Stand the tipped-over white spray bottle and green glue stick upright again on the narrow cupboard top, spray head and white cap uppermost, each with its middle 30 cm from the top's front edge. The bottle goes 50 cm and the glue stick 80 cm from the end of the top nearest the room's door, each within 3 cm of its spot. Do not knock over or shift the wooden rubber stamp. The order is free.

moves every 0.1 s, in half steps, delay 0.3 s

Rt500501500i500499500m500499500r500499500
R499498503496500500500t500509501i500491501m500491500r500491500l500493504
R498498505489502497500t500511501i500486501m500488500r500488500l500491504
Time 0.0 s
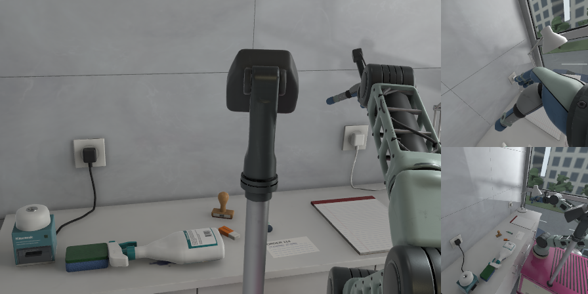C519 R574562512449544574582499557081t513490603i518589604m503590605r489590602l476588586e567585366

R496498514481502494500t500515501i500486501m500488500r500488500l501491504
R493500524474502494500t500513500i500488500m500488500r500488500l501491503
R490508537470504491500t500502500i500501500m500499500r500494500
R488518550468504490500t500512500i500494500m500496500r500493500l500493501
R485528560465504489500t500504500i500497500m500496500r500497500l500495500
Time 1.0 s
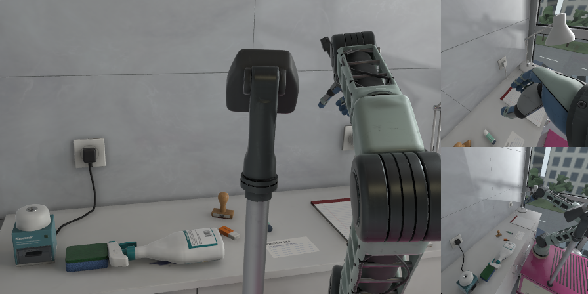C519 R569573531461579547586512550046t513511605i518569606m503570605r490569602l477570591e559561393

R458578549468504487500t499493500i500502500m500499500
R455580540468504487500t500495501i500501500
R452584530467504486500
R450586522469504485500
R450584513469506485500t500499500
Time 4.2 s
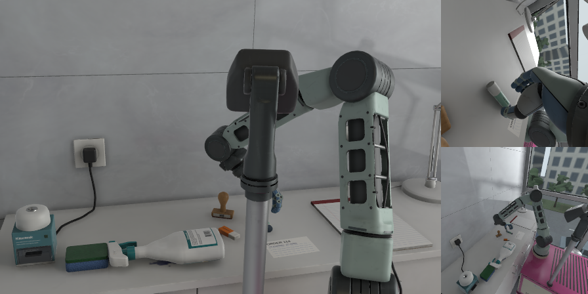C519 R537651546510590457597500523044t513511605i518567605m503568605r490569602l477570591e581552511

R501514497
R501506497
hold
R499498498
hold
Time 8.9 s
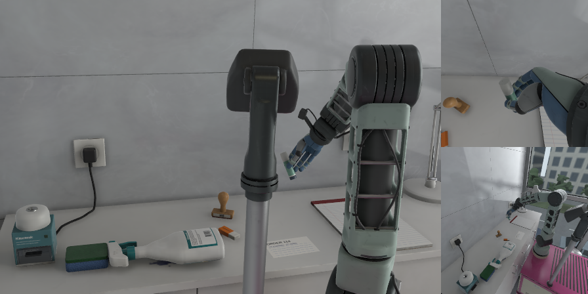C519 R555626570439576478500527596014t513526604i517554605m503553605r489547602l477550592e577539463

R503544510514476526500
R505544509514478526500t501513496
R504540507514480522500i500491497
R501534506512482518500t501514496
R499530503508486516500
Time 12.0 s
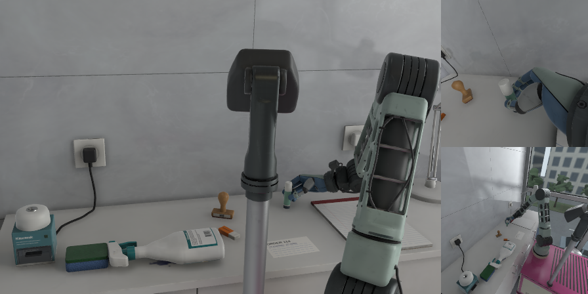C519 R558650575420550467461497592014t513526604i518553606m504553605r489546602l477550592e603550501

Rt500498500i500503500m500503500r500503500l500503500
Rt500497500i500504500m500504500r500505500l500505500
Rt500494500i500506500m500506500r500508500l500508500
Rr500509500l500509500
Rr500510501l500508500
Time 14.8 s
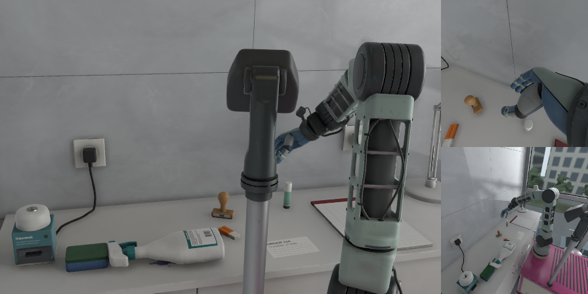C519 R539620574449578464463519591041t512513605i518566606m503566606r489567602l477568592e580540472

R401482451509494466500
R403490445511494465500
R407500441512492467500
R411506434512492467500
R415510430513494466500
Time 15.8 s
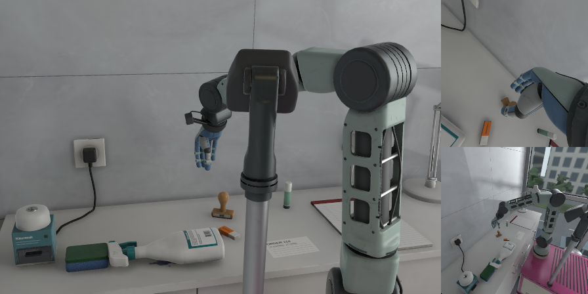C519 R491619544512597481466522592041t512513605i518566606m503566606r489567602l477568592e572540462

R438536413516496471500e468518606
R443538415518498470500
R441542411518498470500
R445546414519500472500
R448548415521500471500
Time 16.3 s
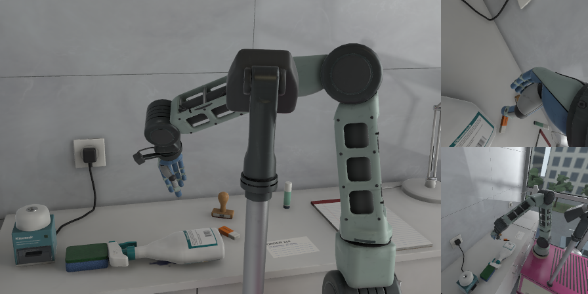C519 R475628521540592497469517594041t512513605i518566606m503566606r489567602l477568592e563543485

R455546424521502471500
R464542437521504475500
R476538456517504482500
R486528474511504487500
R492520486508502494500e468512487
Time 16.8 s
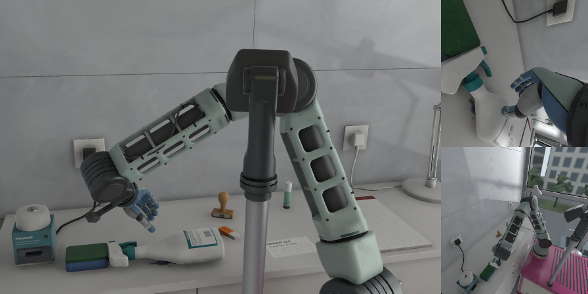C519 R463640501562577513473505596041t512513605i518566606m503566606r489567602l477568592e532556497

R499512494504502500500e488498482
Re498496488
R502500499
hold
hold
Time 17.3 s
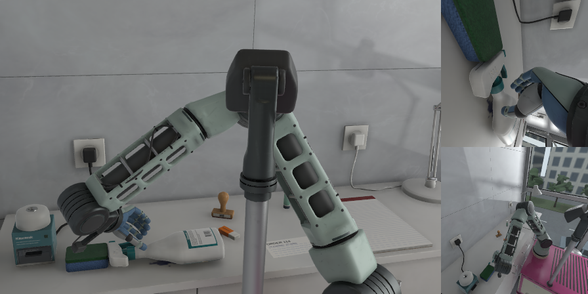C519 R461645497567573517476500597041t512513605i518566606m503566606r489567602l477568592e524560494

hold
hold
hold
R503498501
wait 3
R505516497501500502500
R509532495
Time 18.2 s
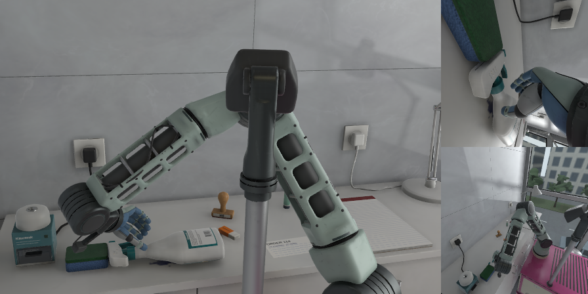C519 R461646498567573516476500597041t512513605i518566606m503566606r489567602l477568592e524560494

R507536496
R504530498
R504522498
R502514499
R502508499
hold
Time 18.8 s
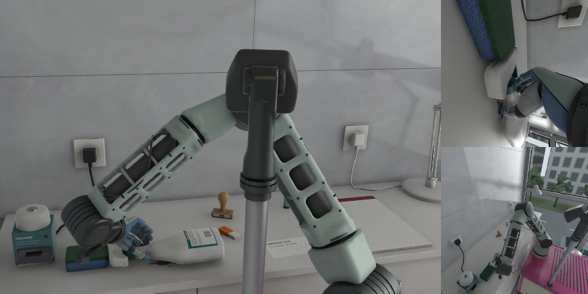C519 R462654497566573517476500597041t512513605i518566606m503566606r489567602l477568592e521562496

hold
hold
Rt500507500i500493500m500494500l500494500
hold
Ri500493500m500494500
Rt500505499i500492499m500500499l500495500
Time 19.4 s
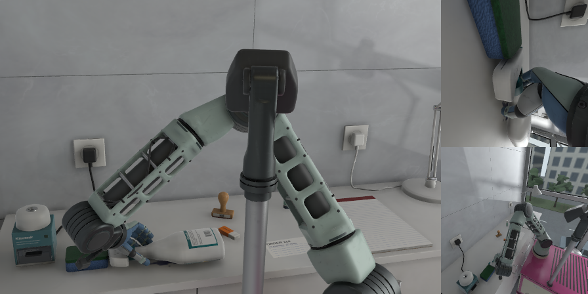C519 R462655497566573517476500597041t512513605i518566606m503566606r489567602l477568592e520562496

Rt500505500i500492500l500494500
Ri500493500
Rt500501500i500498499l500495500
Rt501510497i500494497m500497499r500498499
Rt502518494i499490496m500494499r500497499
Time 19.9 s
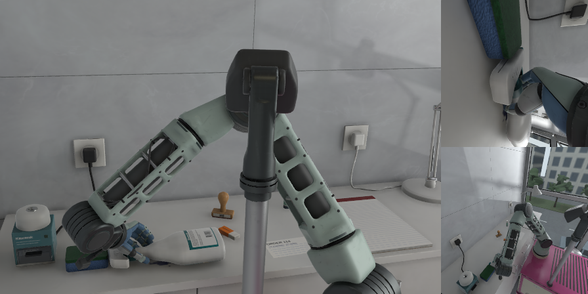C519 R462655497566573517476500597024t513521605i518554606m503562605r489567602l476558592e520562496

Rt502521492i499488496m500494499
Rt502521492i499487495m500495499r500497500
Rt502523491i499485494m500494498r500497500
Rt502524490i499484494m500493498r500496500
Rt502527488i499482493m500492498r500496500
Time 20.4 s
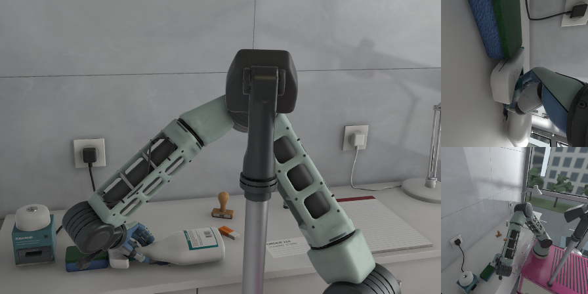C519 R462656497566573517476500597019t513525603i518553605m503561604r489565602l476555592e520563496

Rt502528487r501496500
Rt503531485i499480492m501491498r501495499
Rt503531484m501491497
R501494497t503533483i499478491m500489497l501497500
Rm500489497
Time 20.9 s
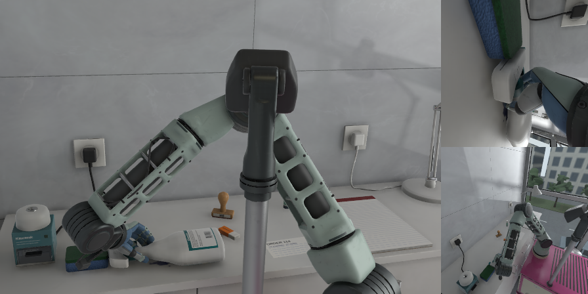C519 R462656497566573517476500597018t514526603i518552605m503560604r490564602l476555592e520563496

hold
hold
Rt502531484m501489497r500495499l500497500
R501494497499502503500
R502484499498502508500
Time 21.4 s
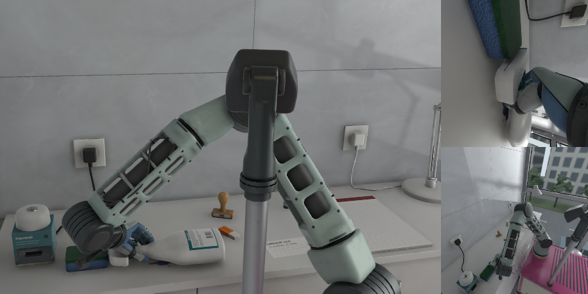C519 R462655497566573517475500597011t515529603i516548604m503557604r490562601l477552592e520562496

R504474500499500514500
R507464501497500520500t500531484m500490496e549468490
R509456500495500525500l501496499e563462487
R514446501494500531500
R517442502493500533500
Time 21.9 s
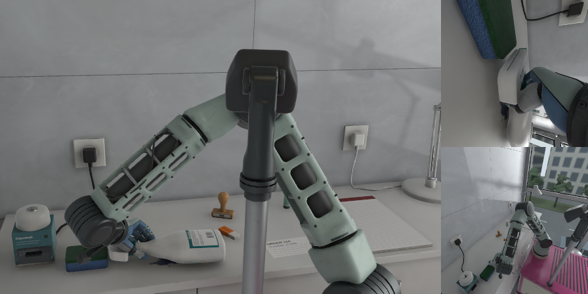C519 R462652497561578516476499597010t515529603i516548604m504556605r490562601l477551592e527558494

R522442504494500535500
R525442505494500535500t499530484i501482492r500496500l502497499
R530442505492500536500
R535444506493500538500
R538446507495500537500t498530484i499485494r500495499
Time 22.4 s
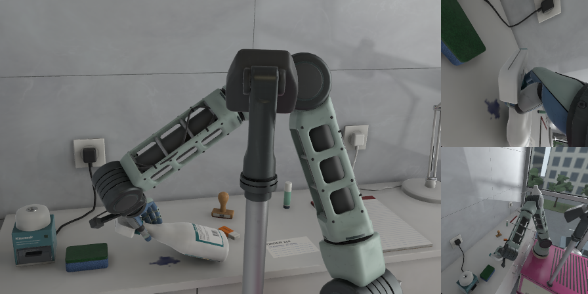C519 R466639498535593511476498597010t515529603i515548604m503556605r490561601l476550592e552545482

R540448508494500535500
R543452509492500536500
R546454510493500538500t498530484i502483492l504498499
R549458510495502537500
R549460510494502535500
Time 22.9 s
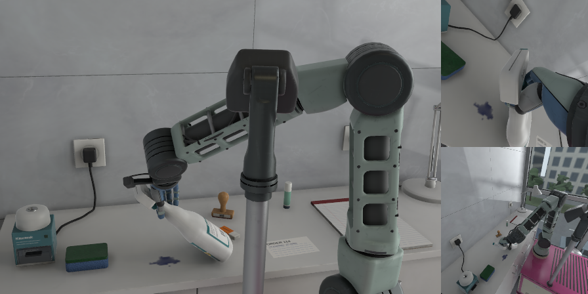C519 R474627500502600504477497597010t514529603i514548604m502556605r489561602l476550592e577540444

R551464511494500535500t498530484i501484493m502490495l503499499
R554468512494500535500
R557472513494502535500t497530484i500485494l501500500
R557476513495502532500i498488495
R558480512494502531500
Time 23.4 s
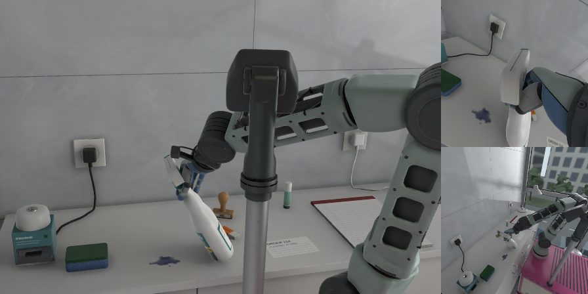C519 R486617503466594497479496598010t514529603i518546604m503556605r489561602l478551591e596546425

R557482513494502531500
R544474515495504530500
R527464517497508524500i500486494
R500464516498512517500
R477472517499516512500
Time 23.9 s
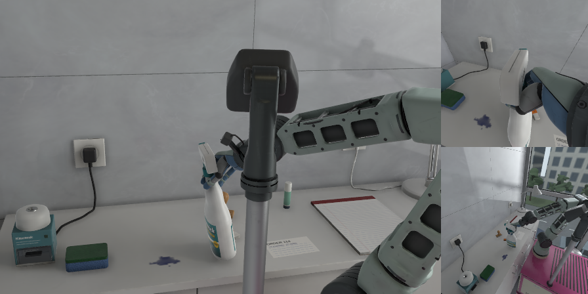C519 R500612507437577492482496598010t512529603i516546604m503556604r489562602l477552592e617551424

R472482515501516506500
R475486513500512504500
R486492508499508503500
R493494504501504502500
hold
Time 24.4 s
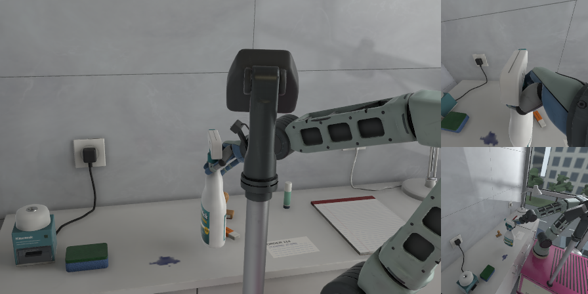C519 R497605512427568500495495600010t511529603i515546604m503556604r489561602l476553592e609550419

hold
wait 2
R501494497500500500500
R499496498t500529485i502485494l502497499
hold
hold
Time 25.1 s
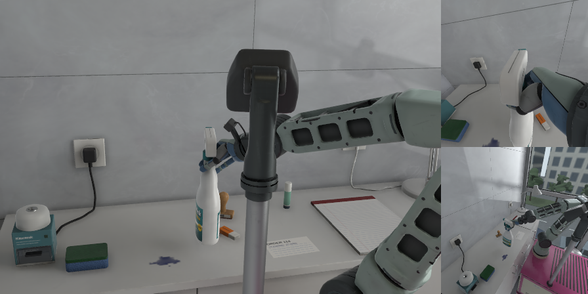C519 R496605513426567501498495600010t511529603i515546604m503556604r489561602l476553592e607550418

Ri501487495
hold
R500496500
R489494506500504500500t500530485i499490496
R476494515500508500500
R468494526500512500500
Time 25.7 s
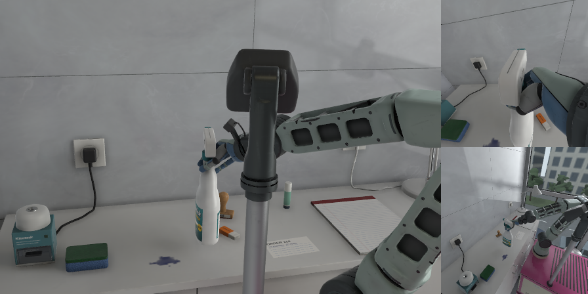C519 R495605513425567501498495600010t511528603i518546604m504555604r489562602l477554591e607550418

R466494538499514498500
R466494555499516498500
R469498569499518498500
R476502578500520500500e408486531
R482506585498522501500e416488542
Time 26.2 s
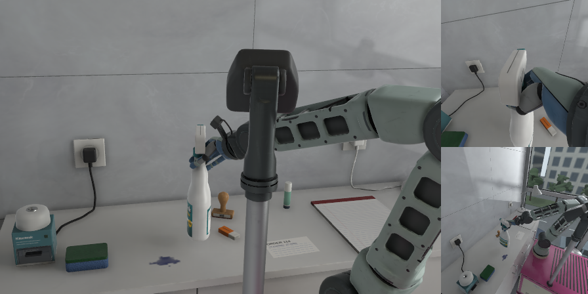C519 R488605521426567508507496600010t511528603i517546604m503555604r489561602l477553591e588547419

R488508584497518499500
R493508576497514499500
R495504564497512499500
R497500554499510498500
R498498542
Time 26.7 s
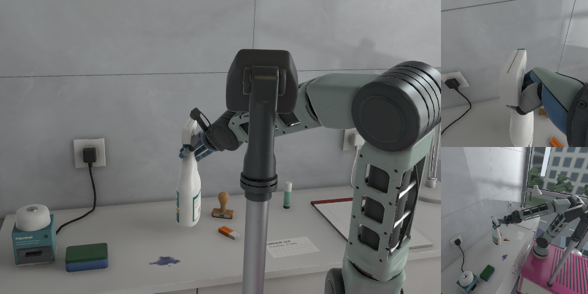C519 R482608544429567519525498597010t511528603i517546604m503555604r489562602l477554591e567543430

R499500532500500500500
R500500516
R500500504t501530486i500489496
R502498499
hold
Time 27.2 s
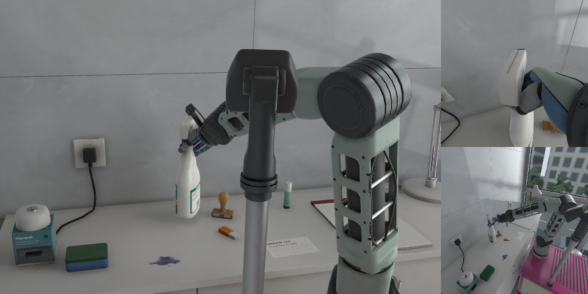C519 R481609556430568522530499596010t511528603i517546604m503555604r489562602l477554591e560543439

hold
R502496499
R499500498
R499502498
R499504498
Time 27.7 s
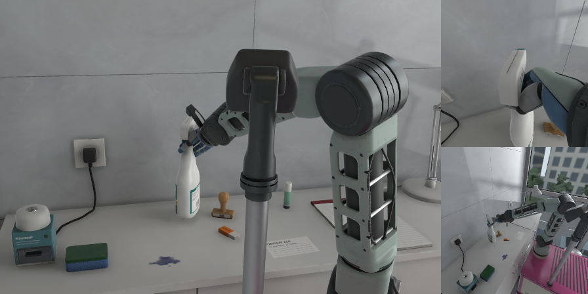C519 R481610557430568522530499596010t511528603i518546604m504555604r489562602l477554591e560543439

R499504498
R499504498t502530485i499489496
R500504500
R499504498
R501504497
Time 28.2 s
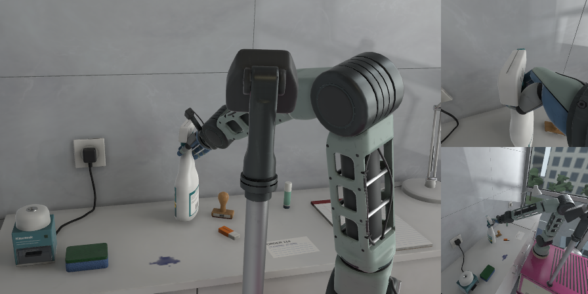C519 R480613557430568522530499595010t512528603i518546604m504555604r489562602l477554591e558543439

R501504497
R504504498499500498500
R501494497500500500500
R501494497500500500500
hold
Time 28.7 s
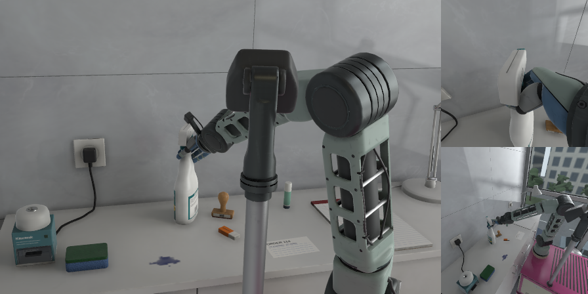C519 R480615557430568522530499596010t512528603i517547604m504555604r489562601l477553591e556543439

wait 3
R502498499t501526488i500490496m500491496
Rt500511496i500496498m500496498r500498499l500499500
Rt500499500i500501500m500501500r500501500l500501500
Rt500498500i499502500m500502500r500502500l500502500
R502500499t500498500i500503500m500503500r500504500l499504500
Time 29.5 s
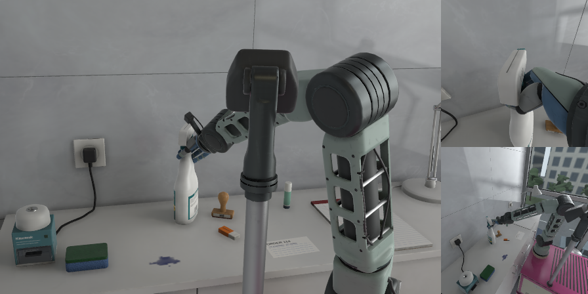C519 R480615557430568522530499596010t512528603i518546604m503555604r489561601l477553591e556543439

Rt499497500i500504500m500504500r500505500l499504500
Rt499489501i500515501m500512501r500510501l500511500
Rt499478500i500523501m501519501r500517501l500518501
Rt500475499i500524500m501521500l501515501
Rt501485499i500520499m501521498r500506500
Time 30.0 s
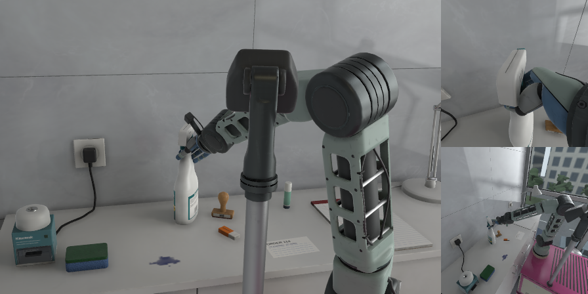C519 R480615557430568522530499595023t512522604i517553605m503561604r489568602l476559591e556543439

Rt501497500i500510499m501515498r500498500l501504499
Rm500506499r500499500
Ri500498500m500495501r500496500
Ri500497501m500488502r500496500
Rt500509501i500494501m500496502
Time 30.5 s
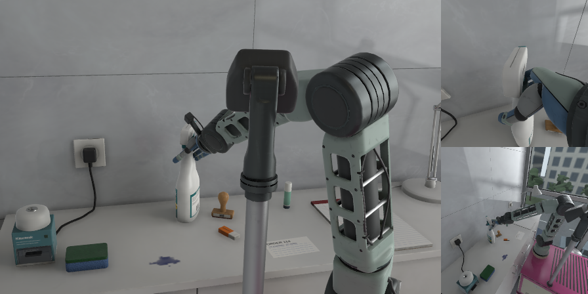C519 R480615557430568522530499595069t513502604i517578605m504588604r489579602l477576592e556543439

R499498498t501519499i500489500m500496501
Rt501525497i500486499m500496500
Rt501516498i500491500m500494500
R501502497t500501500i500500501m500492499
R501504497t500494501i500502500m500493499r500497500l500499500
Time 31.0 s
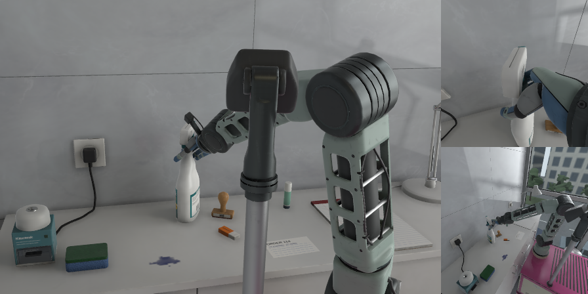C519 R480615557430568522530499595041t513519604i517566605m503579606r489575602l477576591e556543439

R499504498t499498500i500495499r500487500l500487500
R501506497t499487501i500506500m500501500r500500499l500492501
R502510495i500508500r500501500l500504499
R502512495t500488501i500510500
R503508496t500493500i500503500m500500501r500498500l500505500
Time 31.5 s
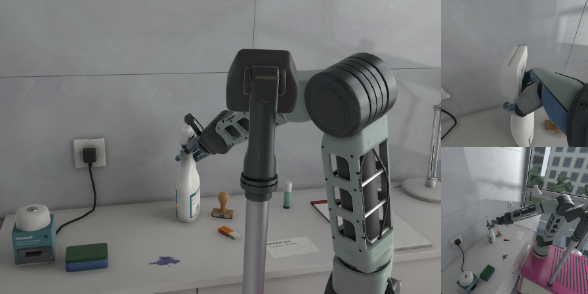C519 R480616557430568522530499596035t513520604i517563605m504571605r490571602l477567592e556543439

R504506495t500494500i500503500m500502500r500499500l501500500
R506506494m500502500l501500500
R509506495t500497500r499499500l500501500
R513504495
R518500495l500501500
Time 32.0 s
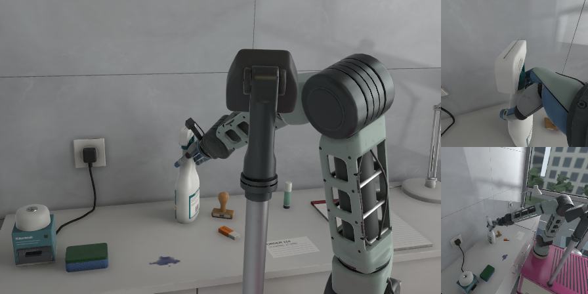C519 R481619556430568522530499596056t512505605i517573605m503574605r490576602l477575592e555544438

R521496498r499498500
R528494497r500499500
R531494495r501500500
R522494495r501501500
hold
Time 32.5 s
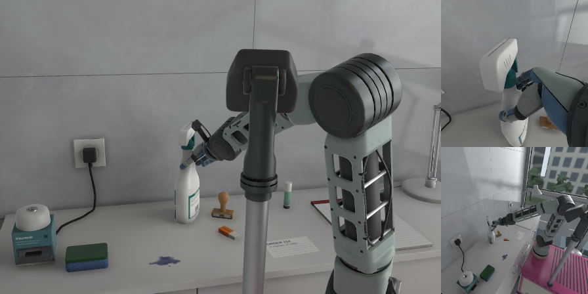C519 R486619555430568522530499596058t512504605i517574605m504575605r489574602l477576591e559543438

hold
R518496491
R534492484
R545486474
R549480469
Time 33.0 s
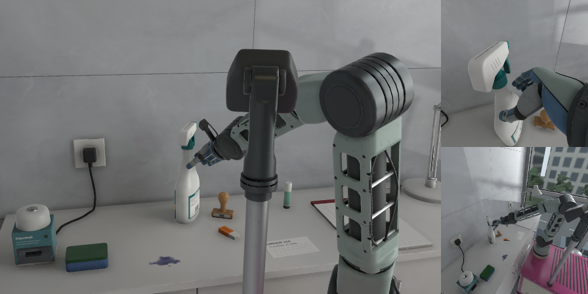C519 R490618554430568522530499595058t512504605i517574605m504575605r490575602l477576591e563543436

R549476465
R545476465
R536478470
R527482479
R515490485
